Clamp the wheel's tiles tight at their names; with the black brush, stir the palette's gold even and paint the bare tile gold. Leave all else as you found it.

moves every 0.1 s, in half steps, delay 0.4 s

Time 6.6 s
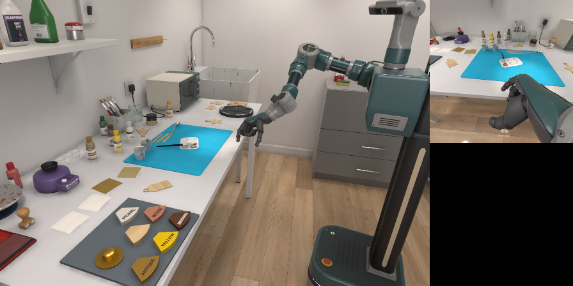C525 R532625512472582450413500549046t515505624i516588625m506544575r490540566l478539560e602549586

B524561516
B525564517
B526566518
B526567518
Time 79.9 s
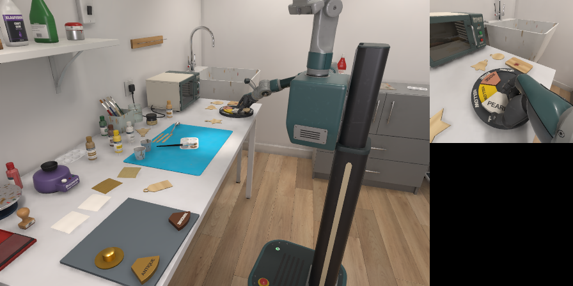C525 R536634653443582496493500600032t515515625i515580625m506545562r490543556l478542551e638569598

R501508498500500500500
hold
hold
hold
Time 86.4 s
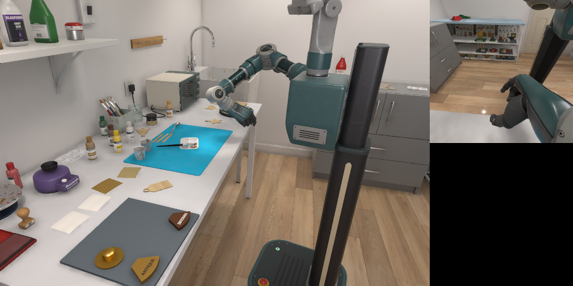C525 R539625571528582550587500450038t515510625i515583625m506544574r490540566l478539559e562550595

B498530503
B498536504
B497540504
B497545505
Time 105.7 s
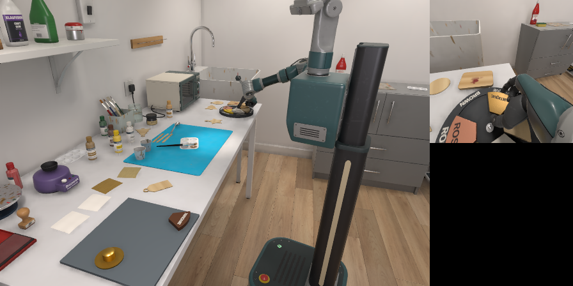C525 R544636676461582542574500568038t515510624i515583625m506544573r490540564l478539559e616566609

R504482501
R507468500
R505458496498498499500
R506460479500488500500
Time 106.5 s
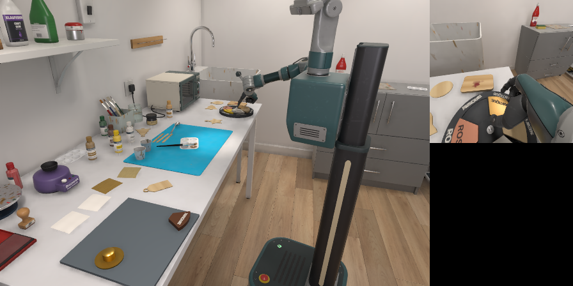C525 R545628674460582541571500570038t515510624i515583625m506544574r490540566l478539560e620565608

R505502454502434501500
R503502452500436500500
R504502455500444500500
R503500470502466501500
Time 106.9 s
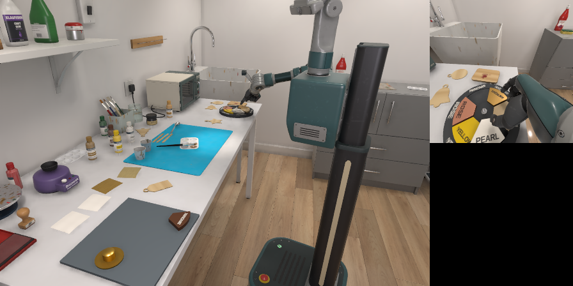C525 R546626664448582523540500592038t515510624i515583625m506544574r490540566l478539560e638568603

hold
R500498497499498502500
R501500498
hold
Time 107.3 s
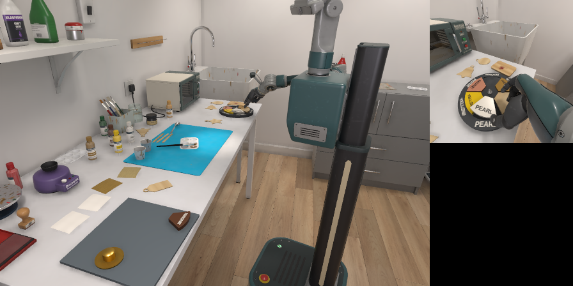C525 R546626655443582502504499600038t515510624i515583625m506544574r490540566l478539560e649571597

hold
R500498497
hold
R497500498t500498500i500503500
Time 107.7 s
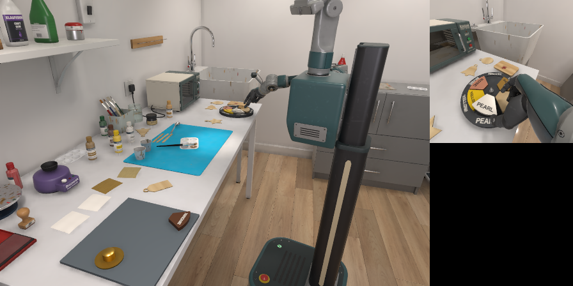C525 R546626655442582501503500600038t515510624i515583625m506544574r490540566l478539560e649571597

R478504499501500498500
R460512500500500497500i500502500
R454522501500502497500
R462528501500502497500
R478524499
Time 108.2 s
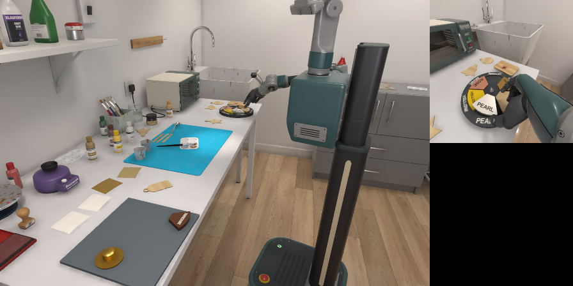C525 R545627655443582502503500600040t515509624i515585625m506544574r490540566l478539560e647571598

R492518497
R500514497
R500512497
hold
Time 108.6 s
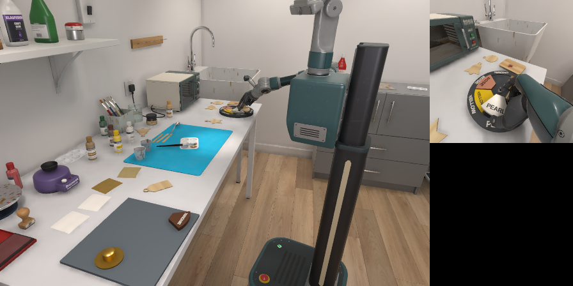C525 R537632655444583501503501600041t515508624i515585625m506544574r490540566l478539560e638569603

hold
hold
hold
Rt500503500i500497500
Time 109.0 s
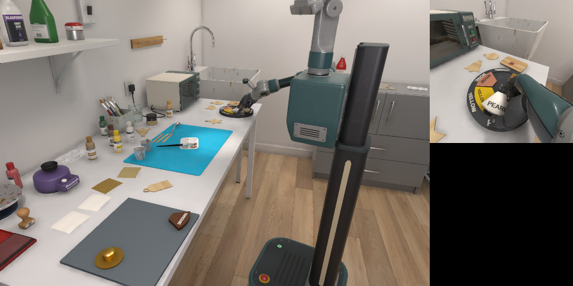C525 R536635655444583502503500600041t515508624i515585625m506544574r490540566l478539560e637569603

Rt500509500i500491500
Rt500503500i500497500
Rt500506500i500494500m500500498r500500499l501500499
Rt501509499i501491499m500500497r500500497l501500497
Rm500500497
Rt501511499i501490499m500500497r500500497l501500497
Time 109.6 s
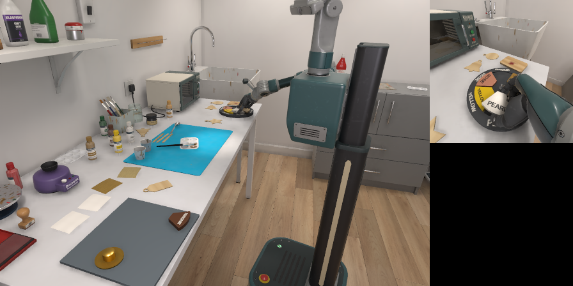C525 R537635655444583502503500600034t515513624i515580625m506544574r490540566l478539560e637569603

Ri501490499m500500497r500500497l501500498
Rm500500497l500500498
Rm500500497r500500497l500500498
hold
R501494498m500500497r500501497l500501498
R501490498
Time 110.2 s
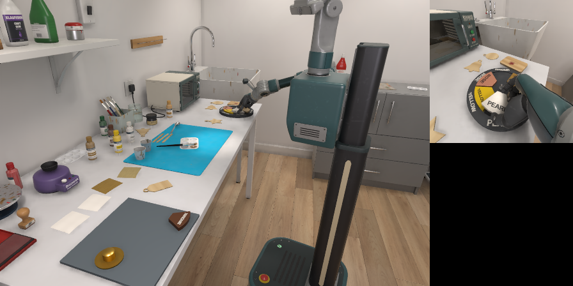C525 R537635655444583502503500600032t515514624i515579625m506544568r490540561l479540555e637569603

R501484498m500500497l500501498
R501482496501498498500
R502486494499490494500m500501498r500501499
R503492492498482489500
R505496494498478486500l500501499
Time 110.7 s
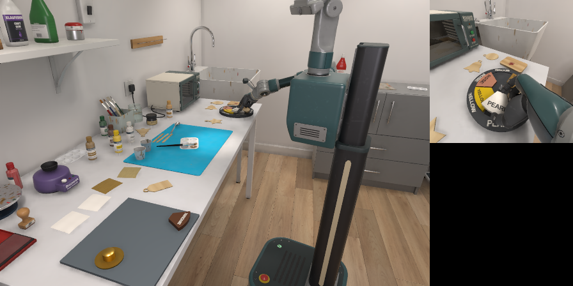C525 R537634655444583502503500600032t515514624i515579625m506544565r490541558l478541553e638569603

R505498494498478486500r499501499
R502502497498478486500
R501506498500478487500
R500504497500486490500
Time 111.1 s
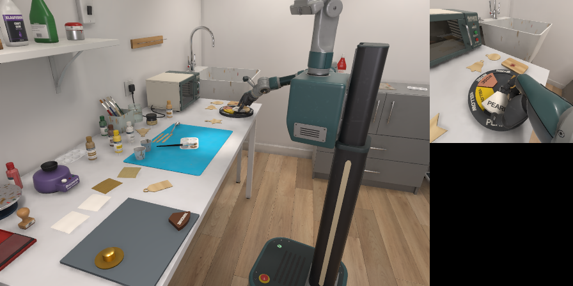C525 R537632654449586496495501600033t515514624i515579625m506545563r490542557l478541552e639569603

hold
R500498497
hold
hold
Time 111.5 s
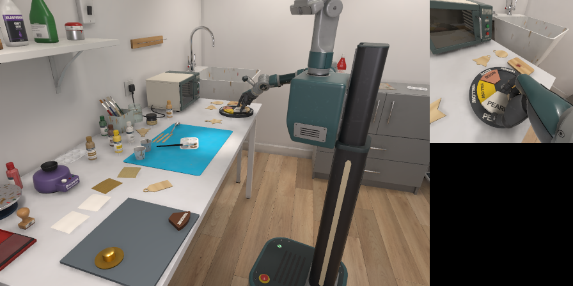C525 R538633654459590488479503598033t515514624i515579625m506545563r490542556l478542551e638569603

hold
R502504497
R502510497502500501500
R502510497
R500506497
R500502497
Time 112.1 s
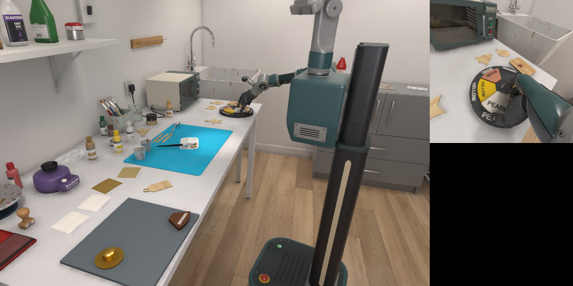C525 R538633654460591488479504598033t515514624i515579625m506545563r490542556l478542551e637568603

R500502497
hold
hold
hold
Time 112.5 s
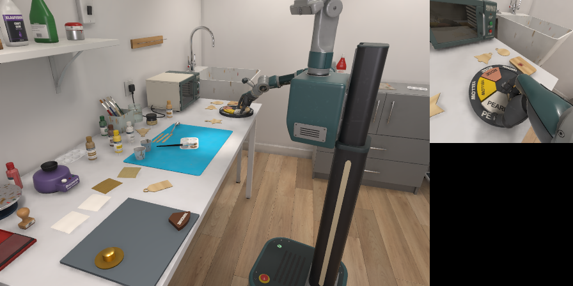C525 R538636654459591488479503598033t515514624i515579625m506545563r490542556l478542551e637569603

Rt500505500i500495500
Rt499500500i500499500
Rt500499500i500501500
Rt500498500i500502500
Rt500498500i500502500
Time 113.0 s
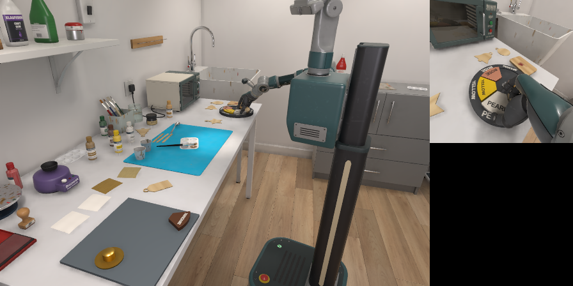C525 R538636654459591488479503598033t515514624i515579625m506545563r490542556l478542551e637569603

Rt500498500i500502500
Rt500498500i500501500m500500501r500500501l500500501
Rm500499505r500500503l500498504
R501498498m500499506r500499504l500499503
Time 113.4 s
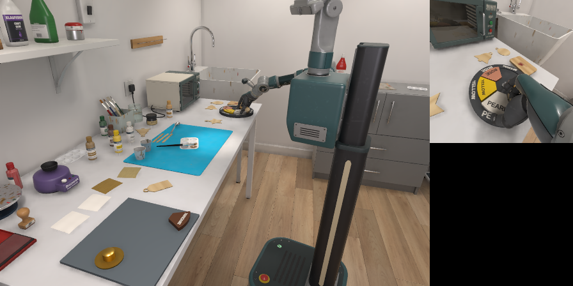C525 R538636654460591488479503598036t515512625i515582625m506545563r490542556l478542551e637569603

R500498503m500500506r500498507l501498505
R500498507m500500506l500500503
R498498509m500500505r500501503l500500502
R497498508r500500502l501500502
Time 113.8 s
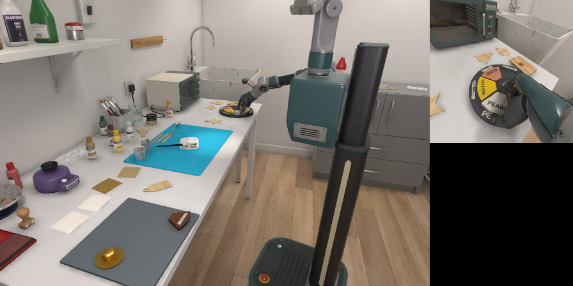C525 R538636654460591488479503598038t515510625i515583625m506544567r490542559l478540554e637569603

R498498506l501500501
Rl501500501
Rt500502500i500501500r500500501l500500501
R501494496
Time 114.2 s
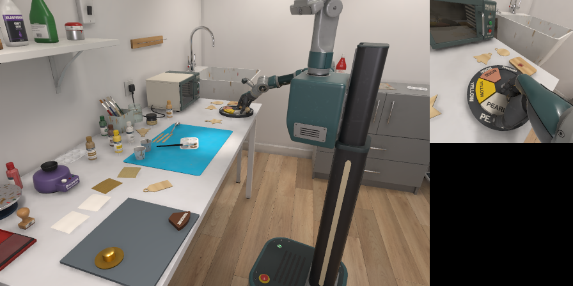C525 R538636656459591488479503598039t515510625i515583625m506544573r490541564l478540557e636568604

R500488493l500499501
R502476491
R502462491
R501456478500504500500m500500501
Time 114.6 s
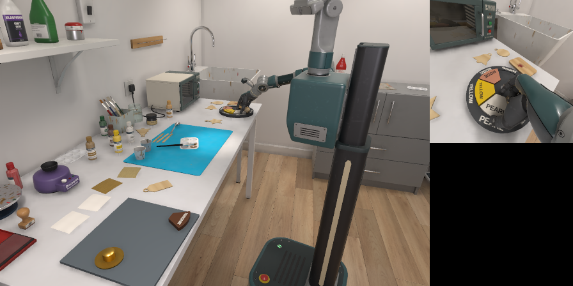C525 R538636656460591488479503598039t515509625i515583625m506544573r490540566l478540559e636568604

R502462451500512500500
R502472424500530503500
R503480407502550504500
R499486402502564504500
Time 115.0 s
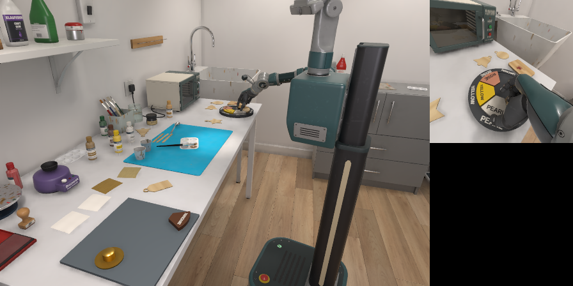C525 R538629654459591489480503598038t515511625i515583625m506544574r490540566l478539559e638568603

R498494406502568504500
R498500413504570505500
R500500417504570505500
R499500419502568504500
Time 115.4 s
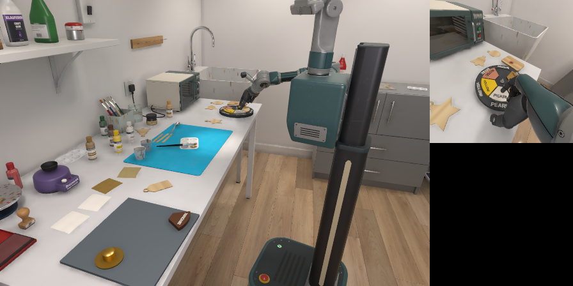C525 R538624637456590504512502599038t515511625i515583625m506544574r490540566l478539559e639568603

R497500420502568504500
R496502422503570502500
R495502424503570500500
R495502424503568500500e362430486
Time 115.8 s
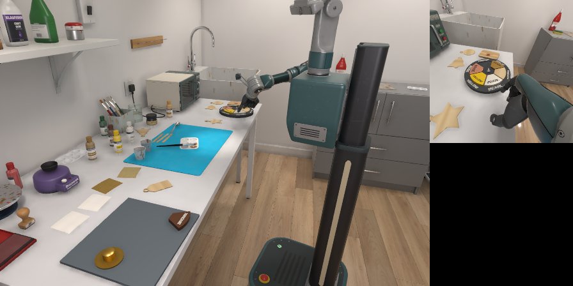C525 R538624621460587527558501581038t515511625i515583625m506544574r490540566l478539559e620566609

R495500424506570499500e372420476
R496498422506572499500e384450468
R497502420504570498500e399468464
R495502416501570498500e409462458
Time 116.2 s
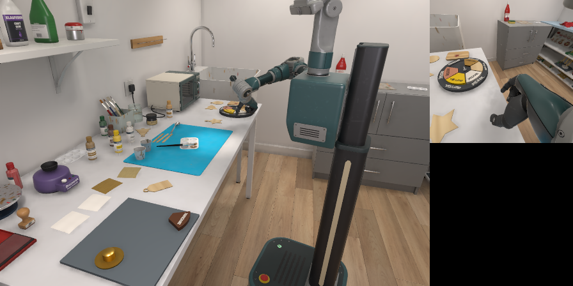C525 R538625606477586546590501544038t515511625i515583625m506544574r490540566l478539559e593561609

R495504411503570500500e423468459
R495504411503566500500e441490468
R497506418503556500500
R497504438500538500500
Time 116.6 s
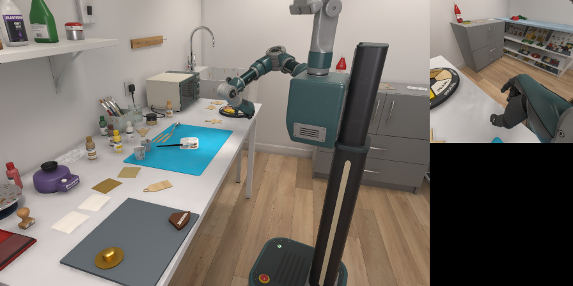C525 R538624590503583555600499495038t515511625i515583625m506544574r490540566l478539559e571551601

R499502469500518500500
hold
R501500496
hold
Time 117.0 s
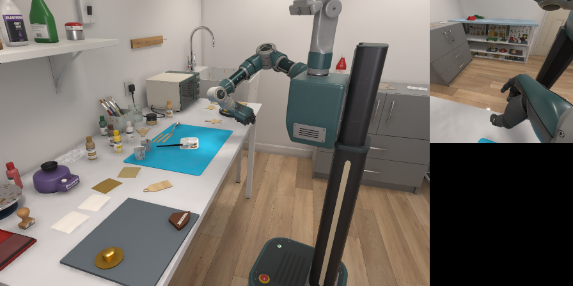C525 R538625574524582552591500458038t515511625i515583625m506544574r490540566l478539559e561550596

B500501500
R500500497 B499506501
B498512501
B498519502
B497526502
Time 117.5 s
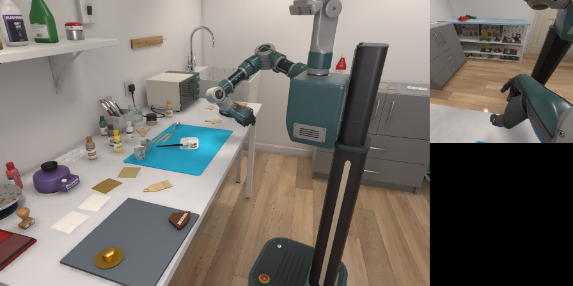C525 R538625573526582551590500456038t515511625i515583625m506544574r490540566l478539559e561550596

B496532503
B495538503
B495543504
B494549504
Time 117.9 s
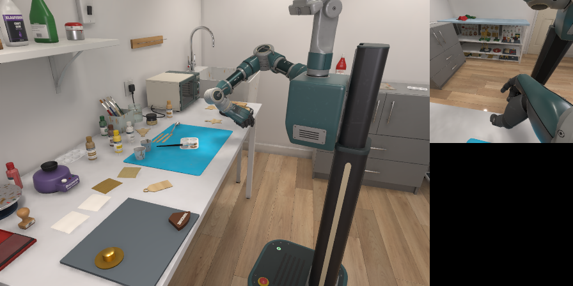C525 R535625566525582551590500456038t515511625i515583625m506544574r490540566l478539559e557550589

B494553504
B493558504
B493562505
B492565506
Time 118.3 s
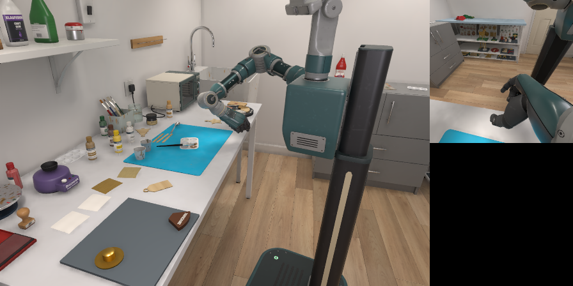C525 R528625548525582552590500457038t515511625i515583625m506544574r490540566l478539559e550550572

B491568506
B491570506
B491572506
B491574506
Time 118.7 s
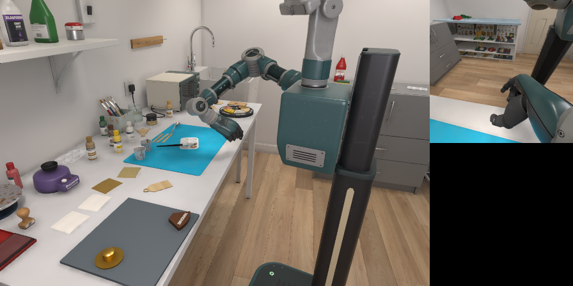C525 R519625526524582552591500458038t515511625i515583625m506544574r490540566l478539559e542550554

B491575506
B491575506
B491574507
B490573506
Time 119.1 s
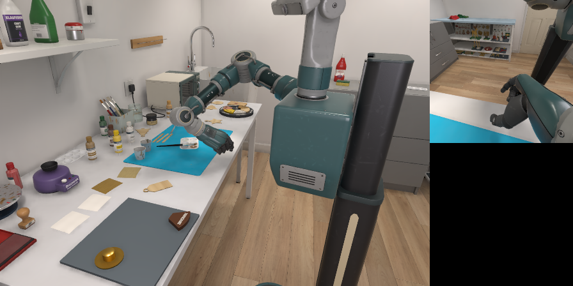C525 R505625493523582553592500460038t515511625i515583625m506544574r490540566l478539559e527550517

B491571506
B491569506
B492566506
B492563505
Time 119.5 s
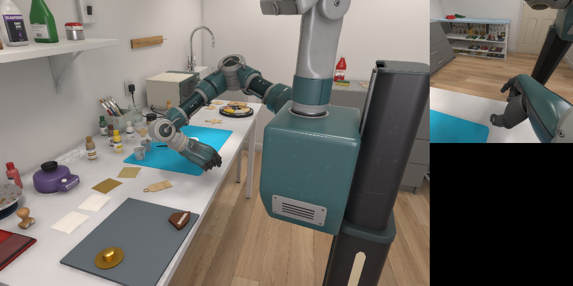C525 R493625462522582553592500462038t515511625i515583625m506544574r490540566l478539559e514550486

B493559505
B493555505
B494551504
B495546503
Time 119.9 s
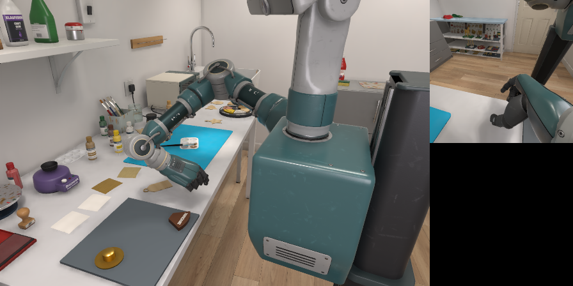C525 R483625433521582553593500463038t515511625i515583625m506544574r490540566l478539559e504550458

B495540503
B496534503
B496528503
B497522502
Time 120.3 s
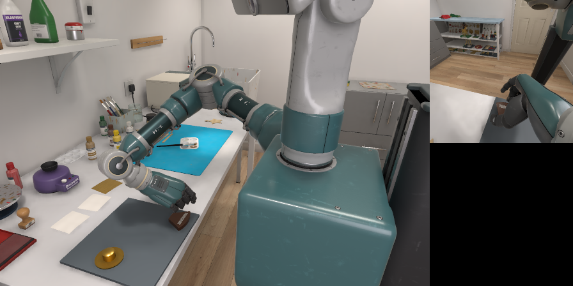C525 R476625411521582554593500464038t515511625i515583625m506544574r490540566l478539559e496550437

B498515501
B499508500
hold
hold
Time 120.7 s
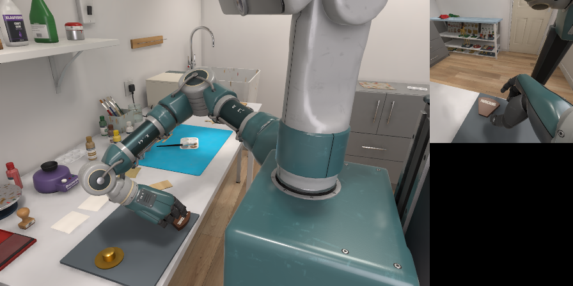C525 R472625398520582554594500465038t515511625i515583625m506544574r490540566l478539559e492550424

hold
hold
hold
R509514514t500495500i500505500
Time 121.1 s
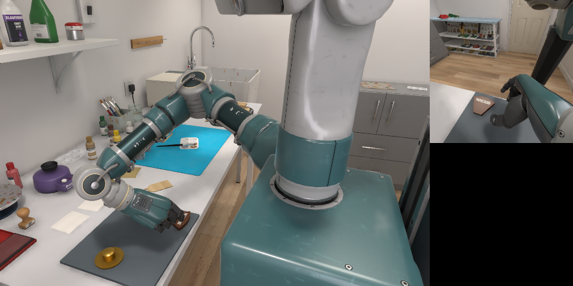C525 R471625397520582554594500465038t515511625i515583625m506544574r490540566l478539559e491550422

R517526528502498501500t500494500
R513522522i500504500
R505506506
hold
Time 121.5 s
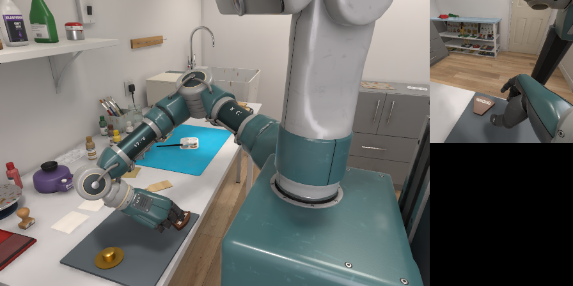C525 R472626398520582554594500465039t515510625i515584625m506544574r490540566l478539559e492551423

hold
hold
hold
R509512522
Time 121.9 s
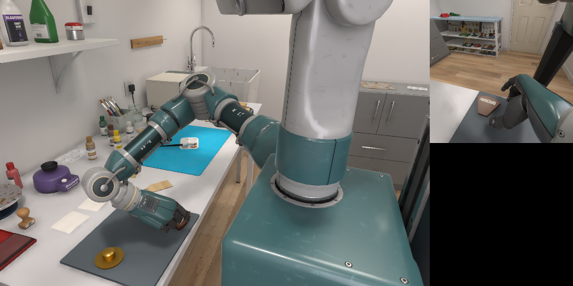C525 R473629401519582554594500466046t515505625i515588625m506544574r490540566l478539559e493552424

R517524543
R519536547
R513540532
R506536515500500500500
R503526502
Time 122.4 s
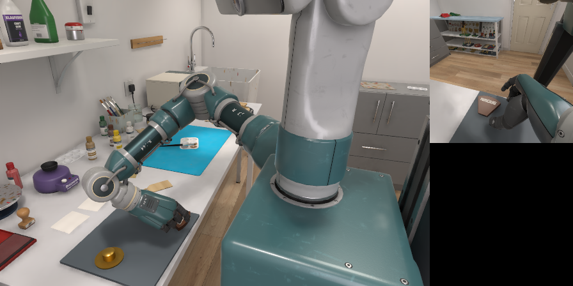C525 R474631404519582554594500466046t515505625i515588625m506544574r490540566l478539559e496553426

R501512498
hold
Rt498500500
hold
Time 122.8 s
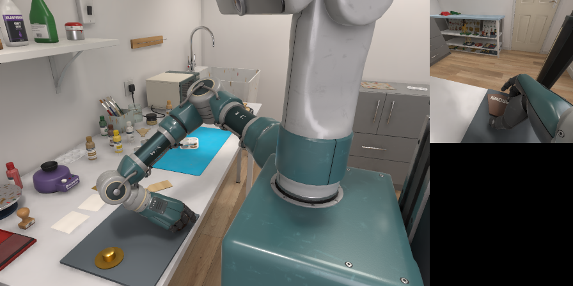C525 R477639410520582554594500466046t515505625i515588625m506544574r490540566l478539559e498557428

Rt498503500i500497500
R501500498t498508500i500491500
R501496498t498511500i500488500
Rt498511500i500499500
Rt498505500
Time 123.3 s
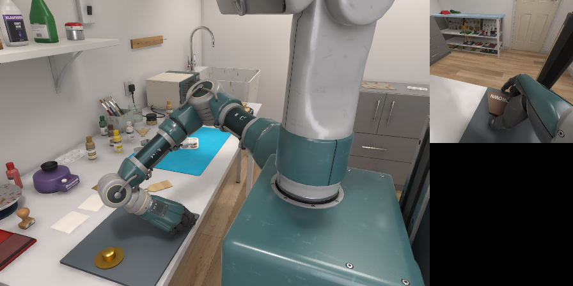C525 R476639410519582554594501466046t517505625i515588625m506544574r490540566l478539559e498557428

Rt499500500i500498500m500500499
R501494498t500506499i501489499m500500497r500500497l501501498
R501466498500498500500t500507499i501488499
R498438506500492500500t501510499i501489499m500500497r500500497l501501497
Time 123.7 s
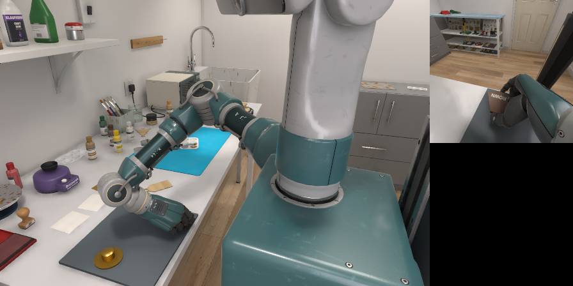C525 R477639410519582554594500466035t516514625i515583625m506544574r490540566l478539559e498557428

R487434533500470500500t500511499m500500497r500500497
R477448563500446500500m500500497l500500498e526460505
R471470578501432498500m500500497r500500497l500500498e530468507
R471488581501428498500t501511499m500500497l500500498e536480512
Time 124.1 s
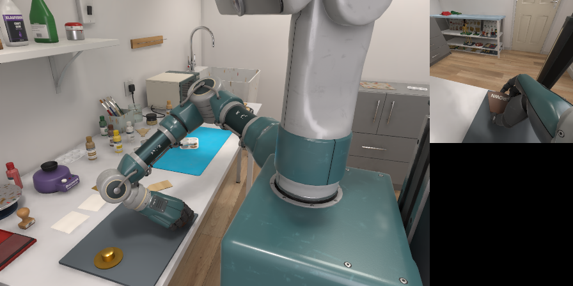C525 R476632411518582554595500468033t516514624i515579625m506544571r490540563l479540557e500554429

R472498577503428500500m500500497r500501497l500501498e547484518
R475498574502428501500
R475498569503428500500m500500497r500501498l500501498e574504528
R475500569503428500500e593530536
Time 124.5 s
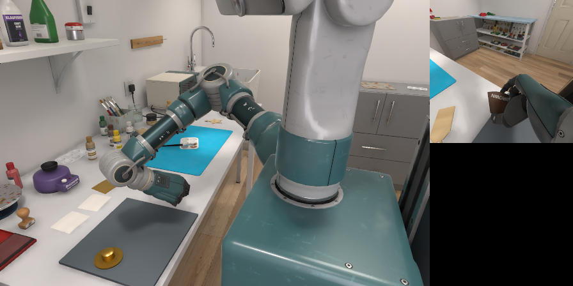C525 R469626426493582556599500512032t515515624i515579625m506544567r490540560l479540554e506547430

R475500569502428501500m500501498r500501498l500501498e615552537
R474500571500426500500e630564530
R474498571502426501500e634566518
R472498574502428501500e624564506
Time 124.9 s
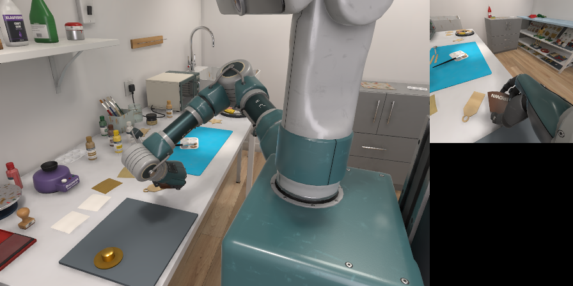C525 R464626440469582548584500555032t515515625i515580625m506544564r490541558l478541552e516546434

R471498578502428501500e608552496
R471498581502428501500e584534491
R469498584503428502500
R466500585502430501500
